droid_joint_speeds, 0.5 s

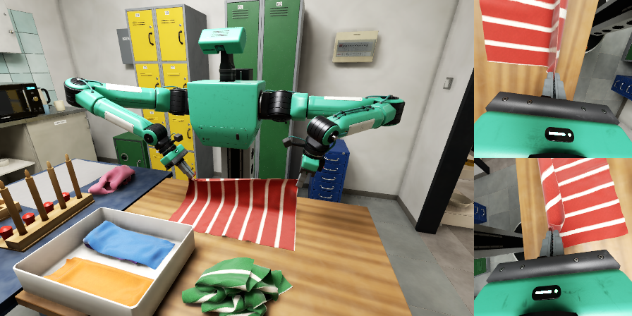R joints 106 48 -124 139 -92 30 -3, 347 -67 112, -8 61 -79, 99 -1 -10, 3. L joints 118 88 -121 133 103 -84 -48, 352 360 137, -14 -23 -96, -99 4 13, 2. Torso joints 595. Base. Camera 1081 338 516, -89 -25 -38, -27 96 0

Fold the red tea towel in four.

[-0.03, -0.07, 0.05, -0.23, 0.32, 0.06, -0.33, 0.95, -0.11, -0.25, -0.01, -0.34, 0.19, 0.06, -0.15, 1.00, -0.001, 0.000, 0.000, 0.000]
